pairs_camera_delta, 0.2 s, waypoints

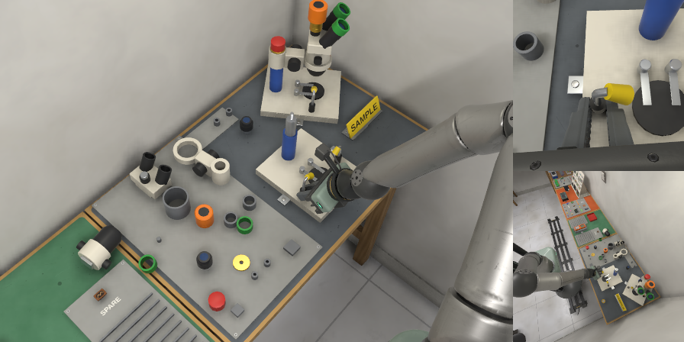R 112 49 1276, -49 14 86, 60 -66 45, 14. Base. Camera 1118, 1 -56 -83

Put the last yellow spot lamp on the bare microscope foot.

position x=+0 y=-1 z=+0 grip=+15 | base forward=+0 left=+0 turn_left=+0.0
